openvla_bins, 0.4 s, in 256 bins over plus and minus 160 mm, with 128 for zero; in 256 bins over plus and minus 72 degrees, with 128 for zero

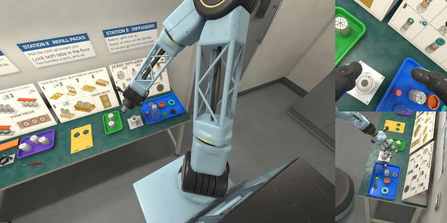R -235 -59 890, -32 8 95, 57 -78 25, 76, tips 0 -58 176, 30 122 160, 0 41 170, -30 122 160. Camera 845, 0 -62 -79

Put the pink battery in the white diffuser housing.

150 138 155 118 127 109 77 128 137 120 128 128 128 128 118 124 128 128 128
